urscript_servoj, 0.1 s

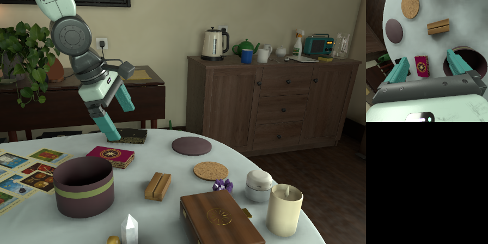R joints -19 31 3 129 15 -5 -144, 433 140 184, 40 16 -90, -44 -83 -34, 94. Camera 371 -524 446, 29 88 -37, 95 -30 3
servoj([-0.3328, 0.5366, 0.0494, 2.2459, 0.2655, -0.0930, -2.5081])
rq_move(0)

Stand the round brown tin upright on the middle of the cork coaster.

servoj([-0.5168, 0.6043, 0.0211, 2.3263, 0.4954, -0.3431, -2.6375])
